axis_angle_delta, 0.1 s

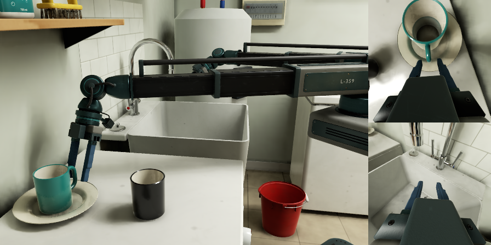R 807 352 994, 19 82 -54, 97 -22 1, 36. L 360 991 903, -20 35 -91, 87 50 0, 40. Camera -421 1181 1297, 78 -54 -31, -57 -82 -1

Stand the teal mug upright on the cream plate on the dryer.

right position: 0.0 0.0 0.0
left position: 1.7 -2.9 0.7; rotation: 0.87 0.49 0.00 4.1
